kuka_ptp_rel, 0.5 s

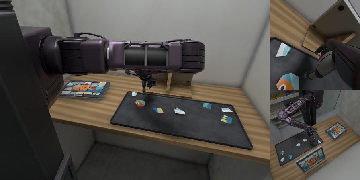R joints 78 94 -105 128 31 -59 86, 376 -393 887, 2 -2 -100, 87 -49 3, 40, tips 12 4 104, 13 75 105, 5 36 62, -9 34 55, -18 33 49. Torso joints 666. Base. Camera -356 -315 1307, 87 -1 -50, -2 -100 0

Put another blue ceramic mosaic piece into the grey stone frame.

PTP_REL {A1 -1.56, A2 7.12, A3 0.34, A4 -2.61, A5 3.94, A6 -13.09, A7 21.42}
GRIP(39.4)
